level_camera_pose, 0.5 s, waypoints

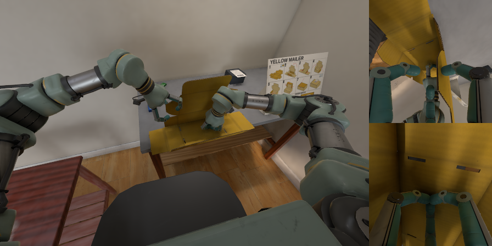R 135 502 438, -6 97 24, -8 24 -97, 0, tips 0 -9 132, 6 2 130, -6 3 131. L -52 350 396, 47 86 19, -43 3 90, 45, tips 0 31 133, 26 -15 133, -26 -15 133. Base. Camera 504, 0 73 68, 100 0 0
R534626359494597524492524403000t500500500i500500500m500500500 L487588349547586519457503590045t500500500i500500500m500500500 B500500500

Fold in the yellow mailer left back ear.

R534628359493597524492524403000t500502500i500502501m501501500 L483588369551582525434518573044t500499500m500500499
